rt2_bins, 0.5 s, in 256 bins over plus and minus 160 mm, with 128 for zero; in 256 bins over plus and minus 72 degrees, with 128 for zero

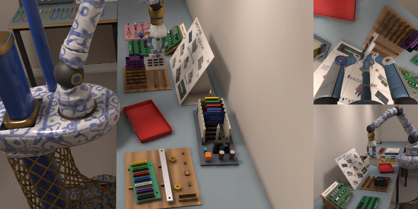R 420 301 218, -1 -5 -100, 2 100 -5, 5, tips 0 -13 146, 7 6 145, -7 6 145. Base. Camera 320 -1063 1003, 5 78 -63, 100 -9 -3

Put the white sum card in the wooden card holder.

0 78 207 103 127 129 130 255 128 128 128 128 128 128 128 128 128 128 128 128
